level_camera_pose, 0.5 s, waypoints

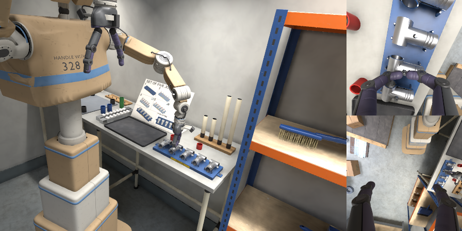R -179 129 631, 0 100 0, 39 0 92, 126, tips 0 -74 146, 0 74 147. L 81 622 1043, -1 100 1, -33 1 -95, 6, tips 0 12 130, 0 -11 131. Base. Camera 670, 4 39 92, 99 -10 0
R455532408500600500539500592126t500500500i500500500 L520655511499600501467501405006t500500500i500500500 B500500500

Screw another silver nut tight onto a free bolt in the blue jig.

L520655511499600501461501408000t500494497i500511494
